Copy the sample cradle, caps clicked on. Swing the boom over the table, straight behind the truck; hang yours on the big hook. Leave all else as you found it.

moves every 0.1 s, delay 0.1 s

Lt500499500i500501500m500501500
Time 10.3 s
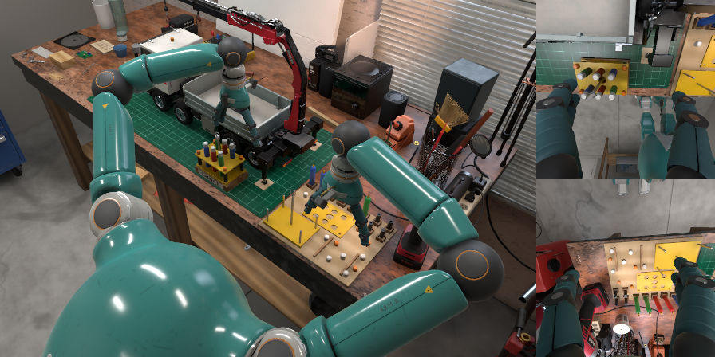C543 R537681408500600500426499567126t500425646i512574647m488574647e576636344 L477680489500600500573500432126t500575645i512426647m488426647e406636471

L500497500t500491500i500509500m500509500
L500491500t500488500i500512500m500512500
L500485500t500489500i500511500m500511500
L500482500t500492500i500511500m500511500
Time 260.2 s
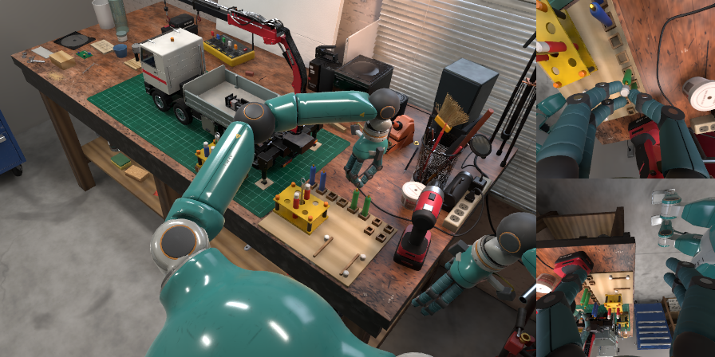C543 R584684370475594523434500425110t500436646i512563647m488563647e630641289 L560696456493600497592508538003t500511646i512488647m488495645e491640443

L500505500e500497499
L501504500e500501500
L500505500
L500505500
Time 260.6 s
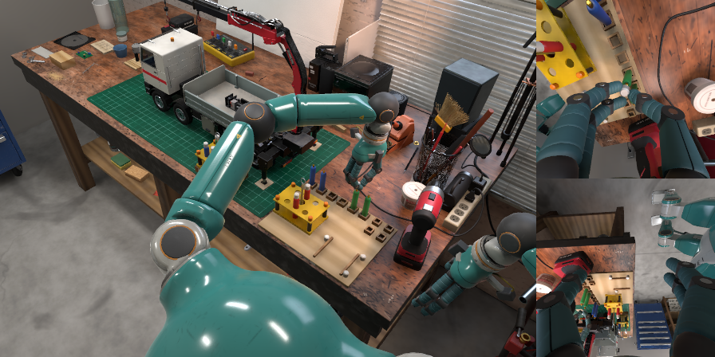C543 R584684370475594523434500425110t500436646i512563647m488563647e630641289 L560698456493600497592508538003t500511646i512488647m488495645e491640443

L500506500
L500506500
L500505500
hold
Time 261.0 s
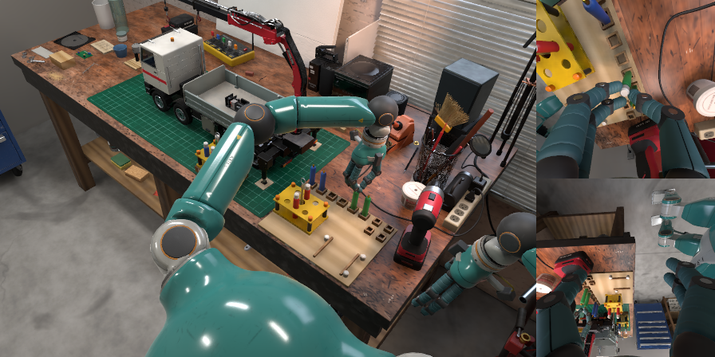C543 R584684370475594523434500425110t500436646i512563647m488563647e630641289 L560700456492600497592508538003t500511646i512488647m488495645e491641444

L500501500
L500500500
hold
Lt500498499i500505498
Lt500499500i500502500
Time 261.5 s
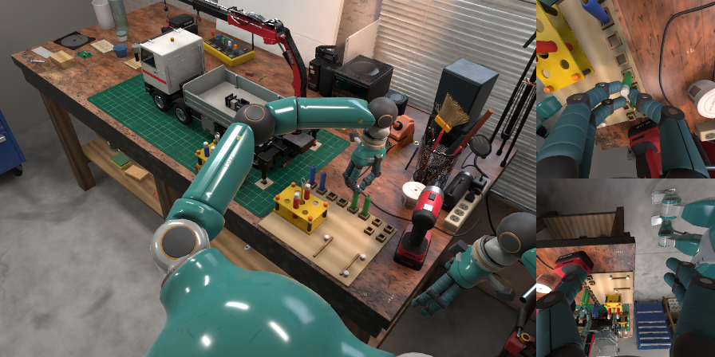C543 R584684370475594523434500425110t500436646i512563647m488563647e630641289 L560701456493600497592508538003t500511646i512488647m488495645e491642444

Lt500501500i500499500m500499500
Lt500502500i500498500m500497500
Lt500503499i500497499m500496500
Lt500504499i500496499m500495500
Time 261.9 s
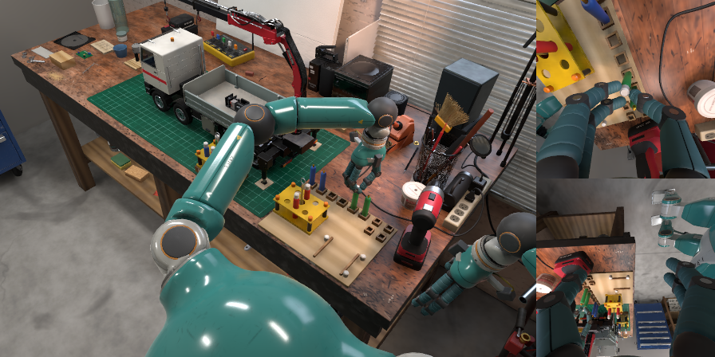C543 R584684370475594523434500425110t500436646i512563647m488563647e630641289 L560701456493600497592508538007t500514646i512486647m488492645e491642444

Lt500506500i500495500m500491501
Lm500492501
Li500498500m500493501
Lt500501500
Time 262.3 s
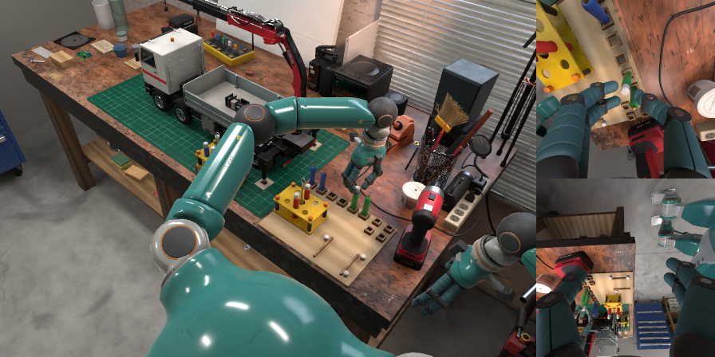C543 R584684370475594523434500425110t500436646i512563647m488563647e630641289 L560701456493600497592508538019t500519645i512482647m488484646e491642444

L500499500
L500493500501500498500
L498488499501500497500
L492489498502500496500
